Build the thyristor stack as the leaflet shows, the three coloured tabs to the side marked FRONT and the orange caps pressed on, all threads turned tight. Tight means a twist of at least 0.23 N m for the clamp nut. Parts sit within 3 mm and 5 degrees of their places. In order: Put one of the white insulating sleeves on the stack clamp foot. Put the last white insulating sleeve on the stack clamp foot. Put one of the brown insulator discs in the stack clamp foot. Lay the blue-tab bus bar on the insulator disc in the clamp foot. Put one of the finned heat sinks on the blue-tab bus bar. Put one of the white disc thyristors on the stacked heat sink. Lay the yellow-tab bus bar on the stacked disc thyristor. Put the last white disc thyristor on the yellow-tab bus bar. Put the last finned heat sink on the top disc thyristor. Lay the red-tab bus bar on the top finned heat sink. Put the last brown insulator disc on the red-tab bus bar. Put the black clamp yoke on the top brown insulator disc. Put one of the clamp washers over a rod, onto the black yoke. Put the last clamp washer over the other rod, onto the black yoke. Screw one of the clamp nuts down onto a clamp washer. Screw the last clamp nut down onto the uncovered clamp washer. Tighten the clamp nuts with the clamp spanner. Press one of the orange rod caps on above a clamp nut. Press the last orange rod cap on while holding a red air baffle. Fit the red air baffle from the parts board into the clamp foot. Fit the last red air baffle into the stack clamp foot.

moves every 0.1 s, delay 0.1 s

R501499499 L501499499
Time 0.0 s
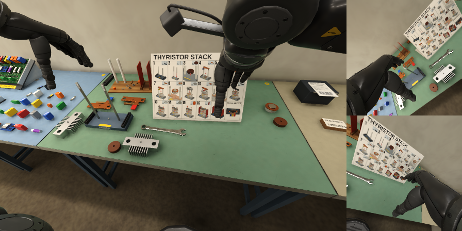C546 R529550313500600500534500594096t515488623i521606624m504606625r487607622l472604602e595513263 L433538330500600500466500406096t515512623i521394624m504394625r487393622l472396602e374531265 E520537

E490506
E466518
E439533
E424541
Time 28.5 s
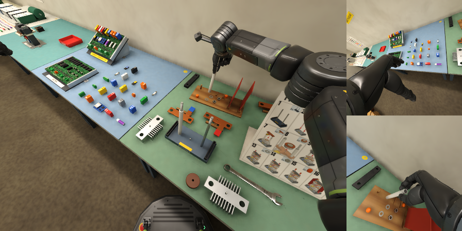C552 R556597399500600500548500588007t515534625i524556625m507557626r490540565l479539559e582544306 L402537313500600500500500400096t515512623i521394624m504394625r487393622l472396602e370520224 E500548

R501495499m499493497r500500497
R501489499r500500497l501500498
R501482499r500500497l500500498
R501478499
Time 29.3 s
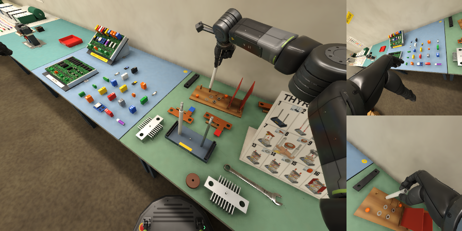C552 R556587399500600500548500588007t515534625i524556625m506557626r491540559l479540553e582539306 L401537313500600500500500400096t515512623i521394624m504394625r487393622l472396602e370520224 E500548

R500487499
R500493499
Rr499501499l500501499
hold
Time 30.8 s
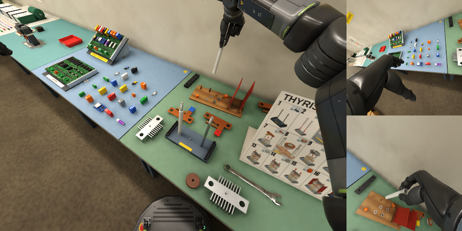C552 R557559398500600500548500588007t515534625i524556625m506557626r490543556l478542551e577526305 L401537313500600500500500400096t515512623i521394624m504394625r487393622l472396602e370521224 E500548

R501443486
R501444481
R501446478
R502449477
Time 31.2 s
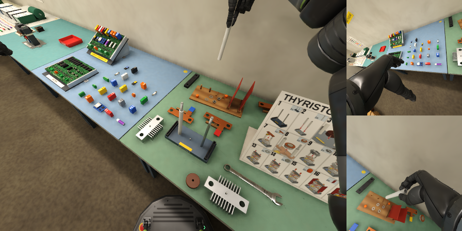C552 R556541393500600500548500588007t515534625i524556625m506557626r490543556l478542551e576518303 L402537313500600500500500400096t515512623i521394624m504394625r487393622l472396602e370520224 E500548

R502453478
R502462482
R501471486
R501480490
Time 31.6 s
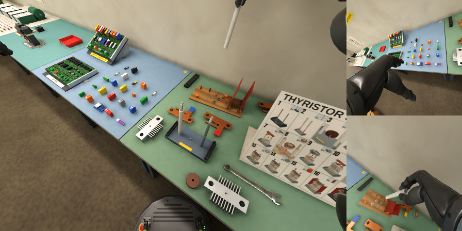C552 R557525386500600500548500588007t515534625i524556625m506557626r490543556l478542551e576510299 L402537313500600500500500400096t515512623i521394624m504394625r487393622l472396602e370520224 E500548

R501486493
hold
R502496498
hold
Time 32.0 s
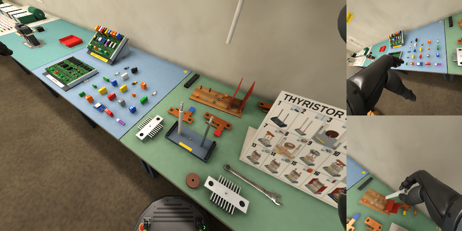C552 R557520384500600500548500588007t515534625i524556625m506557626r490543556l478542551e575507297 L402537313500600500500500400096t515512623i521394624m504394625r487393622l472396602e370520224 E500548

R501499499
hold
B500501498
B499503492
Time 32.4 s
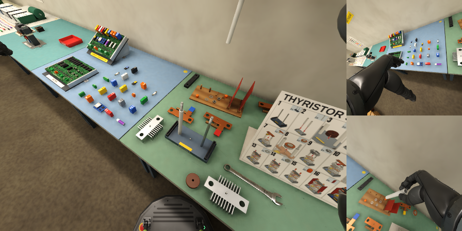C552 R556520384500600500548500588007t515534625i524556625m506557626r490543556l478542551e574507297 L402537313500600500500500400096t515512623i521394624m504394625r487393622l472396602e370520224 E500548

B498506482
B497510472
B496514462
B495517454
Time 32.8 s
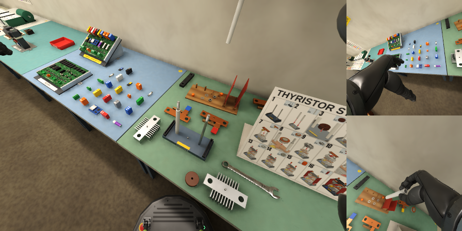C552 R556520384500600500548500588007t515534625i524556625m506557626r490543556l478542551e574507297 L401537313500600500500500400096t515512623i521394624m504394625r487393622l472396602e370521224 E500548

B495520446
B494523439
Rt500513496i499495499 B494525432
B493527426
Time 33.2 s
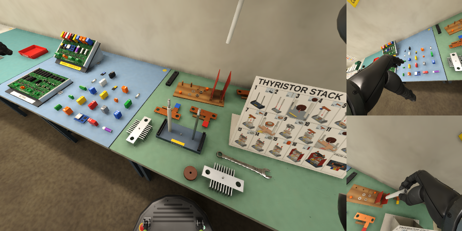C552 R556520384500600500548500588007t515534625i524556625m506557626r490543556l478542551e573507300 L401537313500600500500500400096t515512623i521394624m504394625r487393622l472396602e371521221 E500548

B493528422
B493530418
B493531416
B493531416
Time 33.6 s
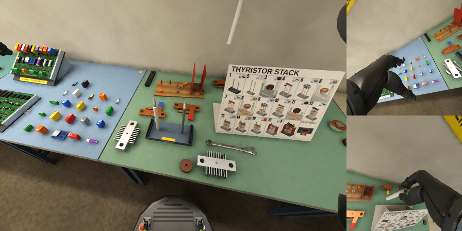C552 R556520384500600500548500588007t515535625i524556626m506557626r490543556l478542551e574507297 L401537313500600500500500400096t515512623i521394624m504394625r487393622l472396602e370521224 E500548

B493530417
B493531416
B493529419
B493528424
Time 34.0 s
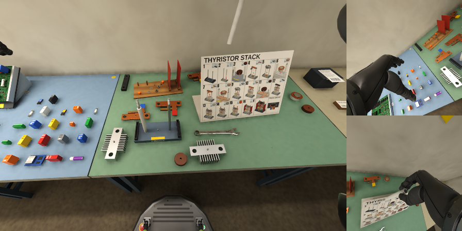C552 R557520384500600500548500588007t515535625i524556626m506557626r490543556l478542551e575507297 L402537313500600500500500400096t515512623i521394624m504394625r487393622l472396602e370520224 E500548

B493526427
B494525433
B495522441
B495519448
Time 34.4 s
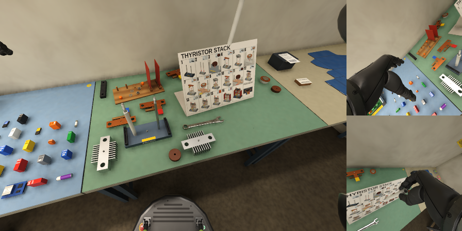C552 R557520384500600500548500588007t515535625i524556626m506557626r490543556l478542551e575507298 L402537313500600500500500400096t515512623i521394624m504394625r487393622l472396602e370520224 E500548

B495516456
B496513464
B497510473
B498506483
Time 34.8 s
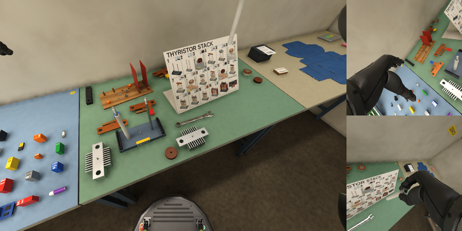C552 R557520384500600500548500588007t515535625i524556626m506557626r490543556l478542551e575507297 L402537313500600500500500400096t515512623i521394624m504394625r487393622l472396602e371520224 E500548

hold
hold
hold
R493501493500497500500 B500500499
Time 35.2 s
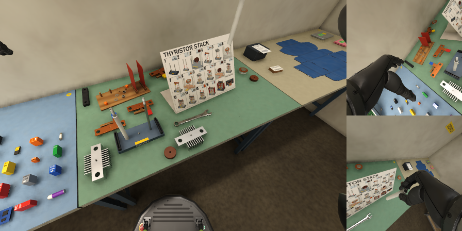C552 R557520384500600500548500588007t515535625i524556626m506557626r490543556l478542551e575507297 L402537313500600500500500400096t515512623i521394624m504394625r487393622l472396602e370520224 E500548

R483502487500494500500
R470504478500490500500
R463506473500487500500
R457508469500485500500
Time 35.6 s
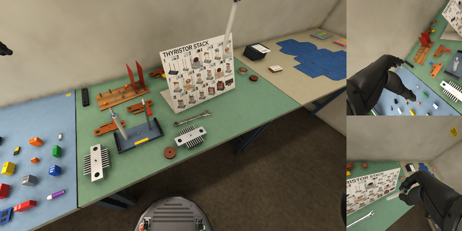C552 R549522379500600500540500592007t515535625i524556626m506557626r490543556l478542551e578507296 L401537313500600500500500400096t515512623i521394624m504394625r487393622l472396602e370520224 E500548

R455508468500484500500t501515495i499493497m499492496
R453509467499484500500t501516494m499491496
R453509467499484500500t501518494i498492497m500490496
R453508468499484500500
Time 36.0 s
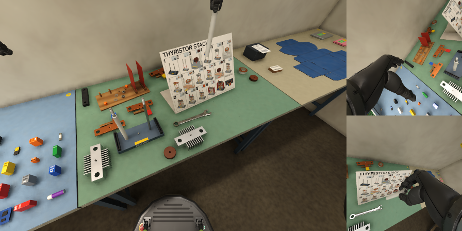C552 R531525367501600500521500598006t515535624i524555625m505557626r490543556l478542551e582507295 L402537313500600500500500400096t515512623i521394624m504394625r487393622l472396602e370520224 E500548

R454508468500483500500m500490495
R454508468500483501500t501514495i499494497m499490495
R454509467499484501500t500511496i499495498m499491496
R454509468499484500500m500492496
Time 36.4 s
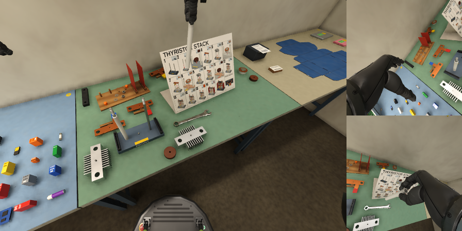C552 R513529355501600500499500600006t515535624i524556625m506557626r490543556l478542551e581508296 L402537313500600500500500400096t515512623i521394624m504394625r487393622l472396602e370520224 E500548

R453509468499484500500t500512496
R454508468500484500500
R454508468500484500500
R455509468500484500500
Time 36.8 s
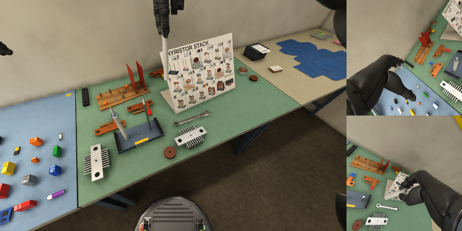C552 R495532343501600500478500598006t515535624i524556625m507557626r490543556l478542551e574508298 L402537313500600500500500400096t515512623i521394624m504394625r487393622l472396602e370520224 E500548

R458509471499485500500
R467510477499488501500
R478513484500492500500
R489513491500496501500
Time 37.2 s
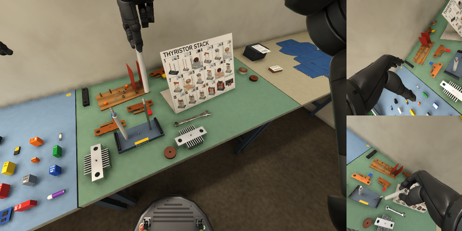C552 R479537332502600500460501592006t515535624i524556625m507557626r490543556l478542551e565509300 L402537313500600500500500400096t515512623i521394624m504394625r487393622l472396602e371520224 E500548

R496511495500498500500
R500506498
hold
R501500500
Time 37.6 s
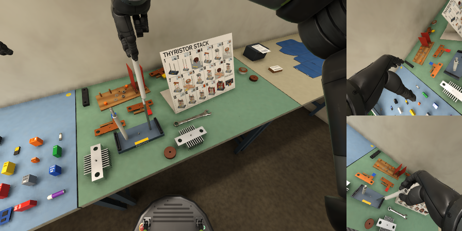C552 R477541331502600500458501591006t515535624i524556625m507557626r490543556l478542551e565510301 L402537313500600500500500400096t515512623i521394624m504394625r487393622l472396602e370520224 E500548

hold
hold
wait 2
R499500499502500501500
R498501500504499502500
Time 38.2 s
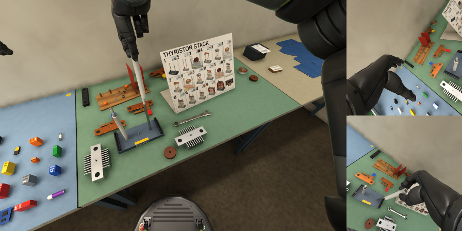C552 R478541331502600500458501591006t515535624i524556625m507557626r490543556l478542551e565511301 L402537313500600500500500400096t515512623i521394624m504394625r487393622l472396602e371520224 E500548

R498501500
hold
R501499499
hold
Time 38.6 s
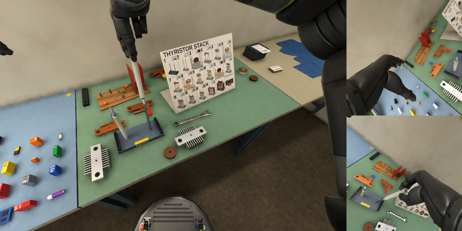C552 R476541331500600503457497590006t515535624i524556625m507557626r490543556l478542551e565511301 L402537313500600500500500400096t515512623i521394624m504394625r487393622l472396602e371520224 E500548

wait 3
R501503499
R501507499
R501509500
R502507500
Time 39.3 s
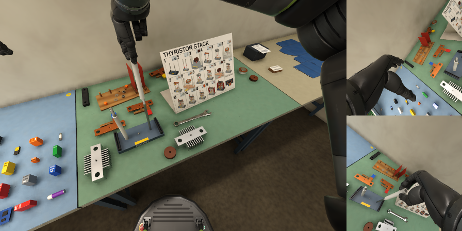C552 R476543331500600503457497590006t515535624i524556625m507557626r490543556l478542551e565511301 L402537313500600500500500400096t515512623i521394624m504394625r487393622l472396602e371520224 E500548

R502504500
Rt501512496
hold
R501499499
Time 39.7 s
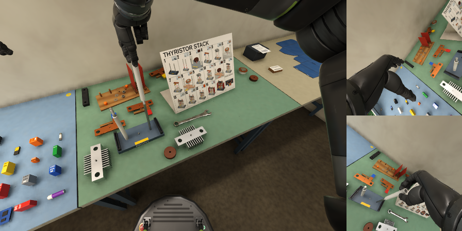C552 R477545331500600503457497590006t515535624i524556625m507557626r490543556l478542551e566512302 L402537313500600500500500400096t515512623i521394624m504394625r487393622l472396602e371520224 E500548

hold
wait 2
R501508500
R501519500
R501533500
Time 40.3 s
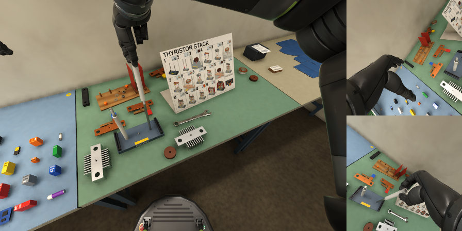C552 R476545331500600503457497590006t516535624i524556625m507557626r490543556l478542551e566513302 L402537313500600500500500400096t515512623i521394624m504394625r487393622l472396602e371520224 E500548

R501540500
R501547499
R501549499
R501551499
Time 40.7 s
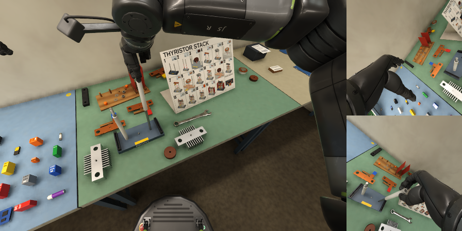C552 R476562331500600503457497590006t516535624i524556625m507557626r490543556l478542551e567522305 L402537313500600500500500400096t515512623i521394624m504394625r487393622l472396602e370520224 E500548

R501551499
R501549499
R501546500
R501537500
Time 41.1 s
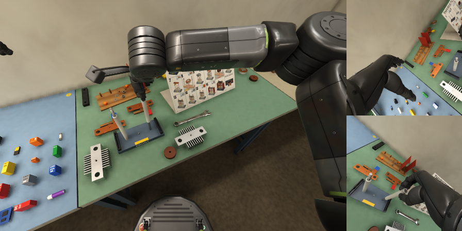C552 R476582331500600503457497590006t516535624i524556625m507557626r490543556l478542551e567531308 L402537313500600500500500400096t515512623i521394624m504394625r487393622l472396602e370520224 E500548

R500529500
R500519500
R501513499
R501506500
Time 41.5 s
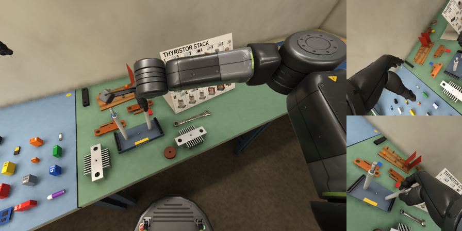C552 R476593331500600503457497590007t516534624i524555625m507557626r490543556l478542551e567536309 L402537313500600500500500400096t515512623i521394624m504394625r487393622l472396602e370520224 E500548

hold
hold
Rt501514495m499491496
Rt500513497m499492497
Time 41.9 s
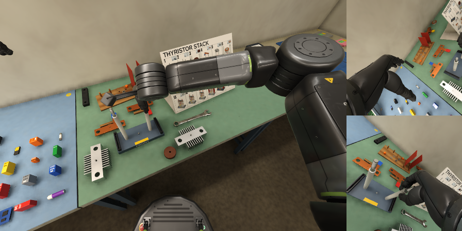C552 R476594332500600503457497590006t516534624i524555625m506557626r490543556l478542551e567536309 L402537313500600500500500400096t515512623i521394624m504394625r487393622l472396602e370520224 E500548

Rt500506498i499498499m500496498
Rt500499500i500500501m501500500
Ri500501500m501501500
Rt500499500i500502500m500502500
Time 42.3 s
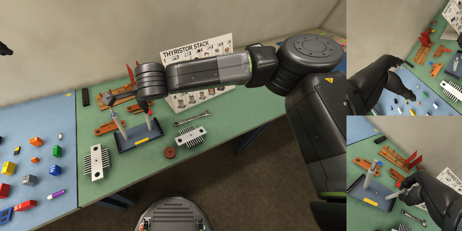C552 R476594332500600503457497590009t516533625i524556626m507557626r490543556l478542551e567536309 L402537313500600500500500400096t515512623i521394624m504394625r487393622l472396602e370520224 E500548

Rt500499500i500502499m500503500
Rt500498500i500503500m500503500
Rt500491500i500510500m500509500r500499504l500498502
R501499499i500511500m500510499l501497503
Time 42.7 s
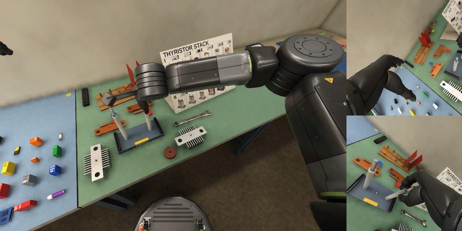C552 R476594332500600503457497590014t516531625i524559625m507561626r490543556l478542551e567536309 L402537313500600500500500400096t515512623i521394624m504394625r487393622l472396602e370520224 E500548

Rt499494500r500498507l501498505
Rm500503500
Rr500500504l500500502
Rr500500502l500500502
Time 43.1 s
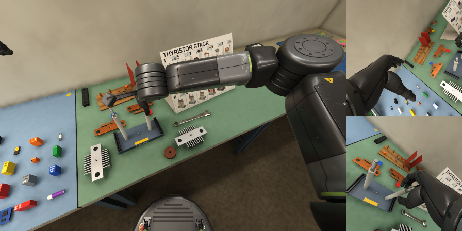C552 R476594331500600503457497590030t515524625i524569625m507569625r490541563l479539556e567537309 L402537313500600500500500400096t515512623i521394624m504394625r487393622l472396602e371520224 E500548

R501494500r500500502
R501485500
R501473500t500501500r500500502l500500502
R501462499r500499501
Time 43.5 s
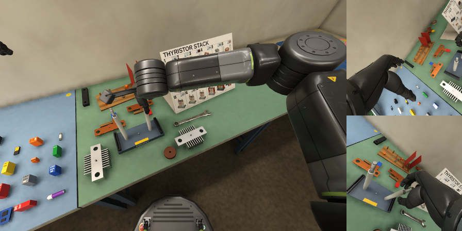C552 R476591331500600503457497590030t515524625i524569625m507569625r490541565l479539558e567535309 L402537313500600500500500400096t515512623i521394624m504394625r487393622l472396602e371520224 E500548

R501458499r500499501
R501462499
R501472499
R501480499
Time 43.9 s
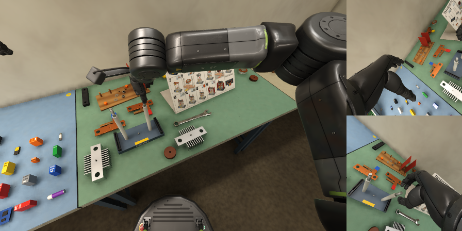C552 R476577331500600503457497590029t515525625i524569625m507569625r490540566l478539559e567528307 L402537313500600500500500400096t515512623i521394624m504394625r487393622l472396602e371520224 E500548

R501488500
R501494500
hold
hold
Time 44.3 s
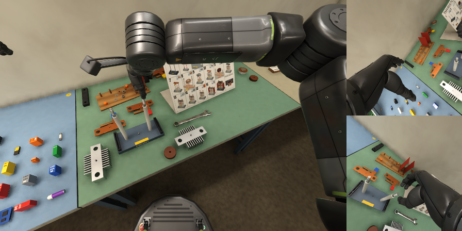C552 R476573331500600503457497590029t515525625i524569625m507569625r490540566l478539559e567525307 L402537313500600500500500400096t515512623i521394624m504394625r487393622l472396602e371520224 E500548

hold
hold
hold
R501500500
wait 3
R507498492501501499500t500497500i499502500m500503500
R515496483501502498500t500492500i499508500m500508500
R525496471501503497500t500487500i500513500m500513500
R532498462500505496500t500483500i500517500m500516500
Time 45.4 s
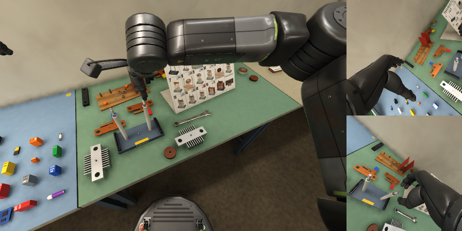C552 R480572328502600504459497591038t515520625i523574625m507574626r490540566l478539559e571523305 L402537313500600500500500400096t515512623i521394624m504394625r487393622l472396602e371520224 E500548

R536503457500506495500i500512500
R536509456501506495500
R532523462501505495500
R526537468500505495500
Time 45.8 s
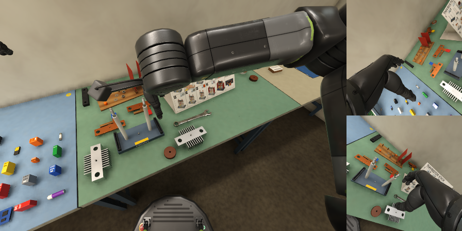C552 R491573314507600505464498593066t515506625i524588625m507587626r490540566l478539559e575520304 L402537313500600500500500400096t515512623i521394624m504394625r487393622l472396602e370520224 E500548

R518549479500505495500
R510555488500504496500
R505558495
R502558498500502498500
